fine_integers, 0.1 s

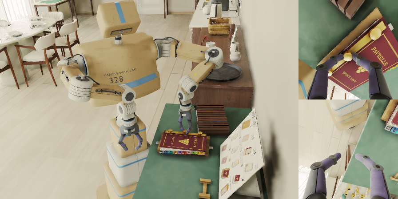R 331 -103 136, 0 0 -100, 39 92 0, 36, tips 0 -27 146, 0 26 147. L 274 252 75, 0 0 -100, 99 17 0, 19, tips 0 17 146, 0 -18 146. Base. Camera 1366 -468 1007, -79 37 -48, 45 89 -6
33060,-10282,13572,-6298,-30742,46,3594,0,-2665,14606,0,2589,14655,27433,25194,7520,20250,23931,-9,1854,0,1706,14579,0,-1807,14603,0,0,0

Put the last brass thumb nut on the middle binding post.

33066,-10262,13573,-6298,-30740,32,3592,0,-2733,14607,0,2667,14651,27455,25288,7483,25522,18213,-54,347,0,677,14196,0,-223,14024,-3,3,3
